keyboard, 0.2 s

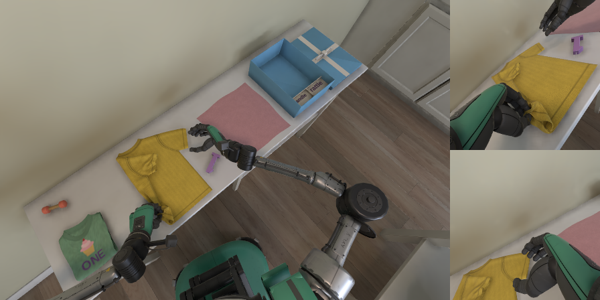R -114 682 281, -87 49 -6, -8 -1 100, 50, tips 15 14 124, 21 79 125, 4 79 125, -12 79 122, -28 81 109. L -222 733 26, 10 99 8, 31 4 -95, 0, tips 15 -42 122, 20 -57 124, 4 -56 124, -12 -54 122, -27 -56 109. Base. Camera 759, 1 94 34, 100 -1 0

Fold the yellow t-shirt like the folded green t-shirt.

R> x1 L> r2 s2 k1 j1
